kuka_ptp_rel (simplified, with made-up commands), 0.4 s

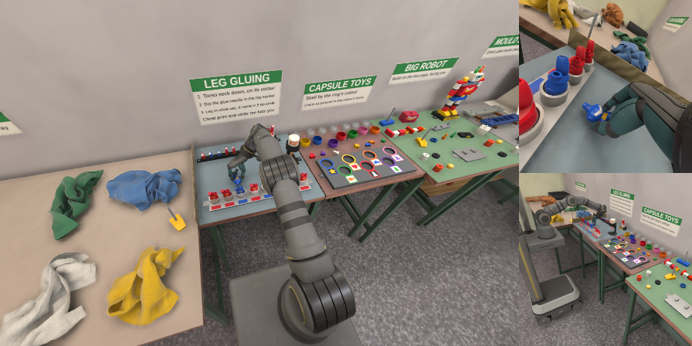R joints -4 61 -13 54 -130 -83 85, 551 92 816, -28 3 -96, 14 99 0, 9, tips 13 23 105, 13 53 105, 6 37 60. Torso joints 472. Base. Head -15 48. Camera 16 138 1442, 64 -17 -74, -26 -97 0

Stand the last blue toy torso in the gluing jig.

PTP_REL {A1 -0.74, A2 -5.18, A3 -0.63, A4 3.36, A5 -0.13, A6 -0.01, A7 -0.27}
GRIP(0.0)
SET_thumb({thumb_x 0.3, thumb_y 0.6, thumb_z 0.2})
SET_index({index_x 0.7, index_y -1.4, index_z -1.1})
SET_middle({middle_x 0.0, middle_y 0.2, middle_z -3.9})
